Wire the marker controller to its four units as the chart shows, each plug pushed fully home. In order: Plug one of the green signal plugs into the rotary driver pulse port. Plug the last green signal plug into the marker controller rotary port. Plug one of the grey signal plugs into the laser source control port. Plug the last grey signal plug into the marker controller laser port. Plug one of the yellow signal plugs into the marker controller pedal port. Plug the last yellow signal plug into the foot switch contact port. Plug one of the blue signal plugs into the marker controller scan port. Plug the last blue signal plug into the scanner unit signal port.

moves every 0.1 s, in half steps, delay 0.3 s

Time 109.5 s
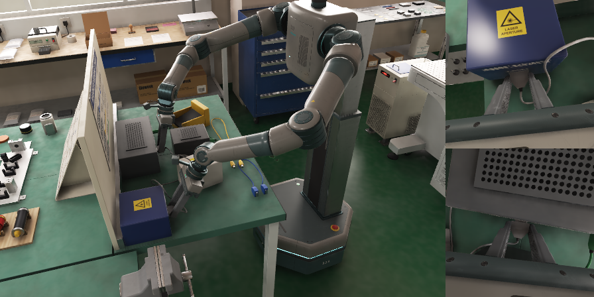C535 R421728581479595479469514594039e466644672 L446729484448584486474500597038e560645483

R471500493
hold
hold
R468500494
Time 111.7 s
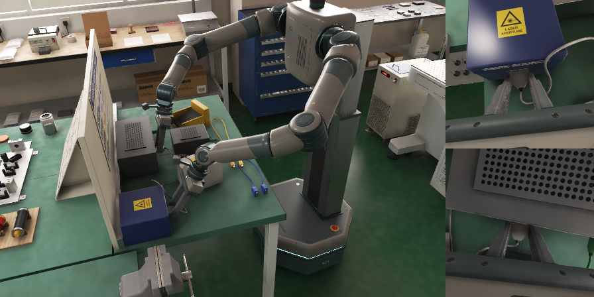C535 R420728580477595479469514594038e466643672 L446729484446583485474500597038e562645482

hold
hold
hold
R513500501502504504500 L505496504500500500511
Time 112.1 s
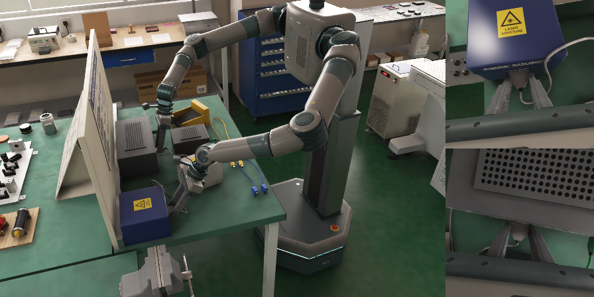C535 R420728580477595479469514594038e466643672 L446729484446583485474500597038e562644482

R524502494505506507500 L506494505
R530510478506506505500 L510478504
R527516460506502500500 L517460504501498498500
R522524450504500493500 L537440503501494496500
R518526452502500491500 L560428504502490494500
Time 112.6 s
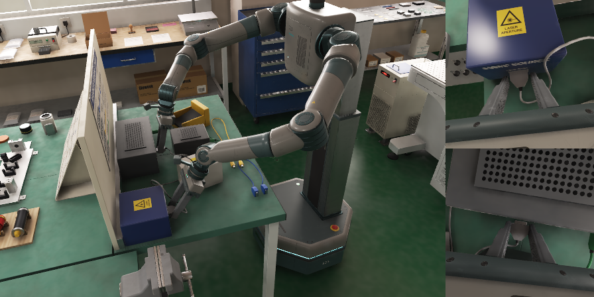C535 R422729580475595480471512595038e466643672 L446729484446583485474500597049e562644482

R515526465501500493500 L584422504504484490500
R510524479501500496500 L598422506505480488500
R506516490500500497500 L604422506505478488500e556452469
R503510497498500499510 L607426506505478488500
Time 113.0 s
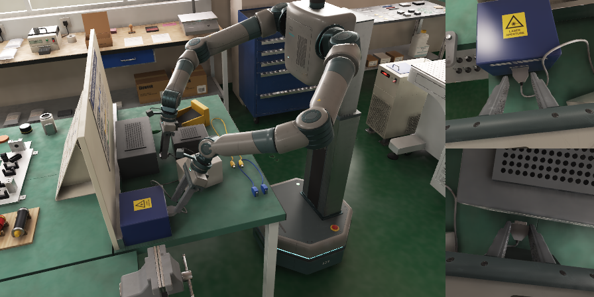C535 R425733573477596483472510595038e468645662 L451721484448584484471500596049e567640478

R502502501498500499507 L604428503503480487500
L598434503506482487500
L580446503505484488500
L558460503504488493500
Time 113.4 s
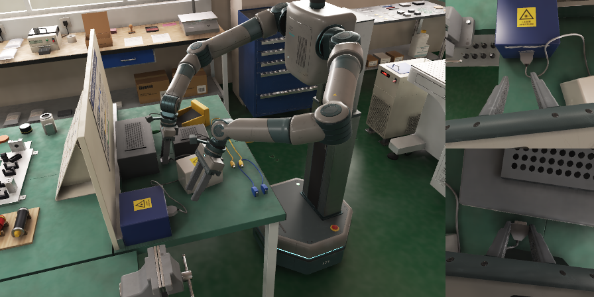C535 R426736570480597484472510595047e470647658 L467708485455587481460500592049e578632472

L534476503502492494500
hold
hold
L502498504498500499500
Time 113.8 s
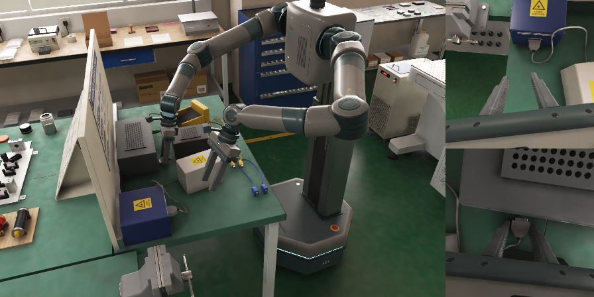C535 R426736570480597483472511595045e470647658 L481699485461590479452500588049e587627469

hold
hold
L500496503
R502500501503500503500
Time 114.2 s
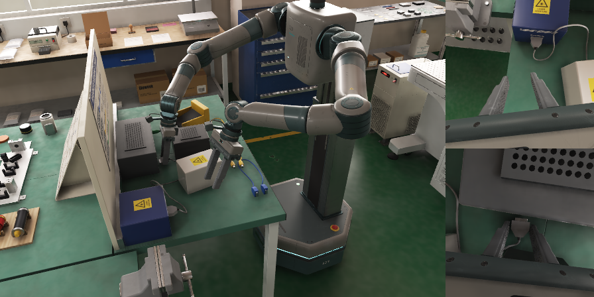C535 R426736570480597484472511595045e470647658 L483698485463591479450500587049e587626469

R500502503509496505500
R500504503513494506500
R499504504514494505500
R499502504513496503500
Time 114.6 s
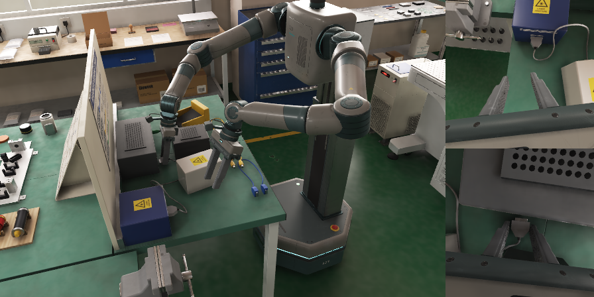C535 R426736570480597484472510595045e470647658 L483698485463591479450500587049e587626469

hold
hold
hold
hold
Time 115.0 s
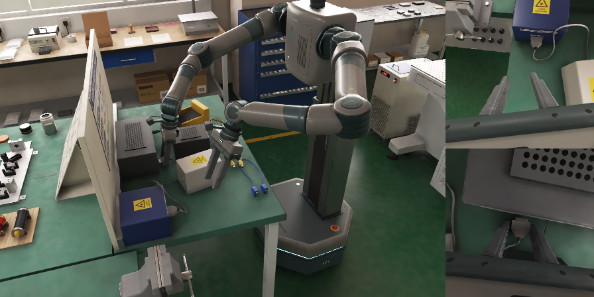C535 R426737570478597491469502595045e471647652 L483698485463591479450500587049e587626469

R500498503499500502460
R502498501499500502460
R503498503499500502490
R503498503500500500490
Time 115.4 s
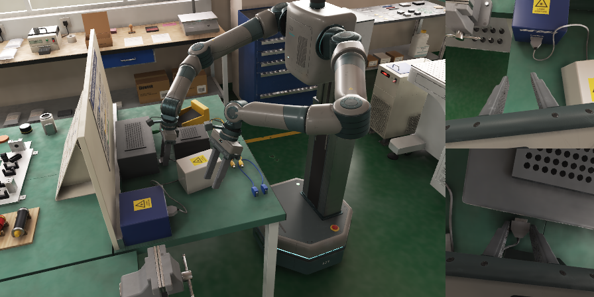C535 R426737570477597492469500595045e472646652 L483698485463591479450500587049e587626469

R503498503500500500490
hold
hold
hold
